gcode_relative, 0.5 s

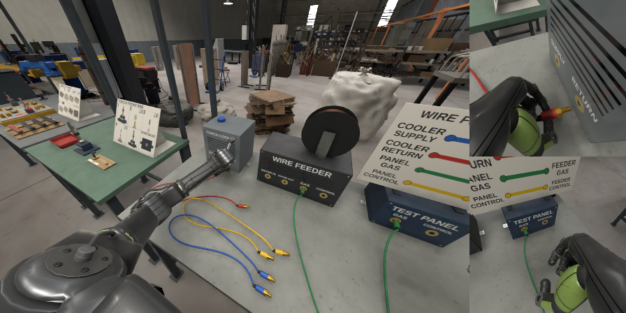R 408 -309 250, 24 44 -87, 70 -70 -16, 12, tips 17 27 106, 17 67 108, 6 43 74, -10 40 66, -21 39 60. L 609 369 42, 48 -18 -86, -1 -98 20, 3, tips 17 -34 106, 19 -59 109, 6 -45 63, -10 -43 56, -22 -42 51. Base. Camera 99 40 599, 70 37 -61, 47 -88 0

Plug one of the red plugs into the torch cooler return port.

T2 G91 G1 X17.1 Y0.7 Z0.1 A0.0 B1.1 C2.5 S0.0
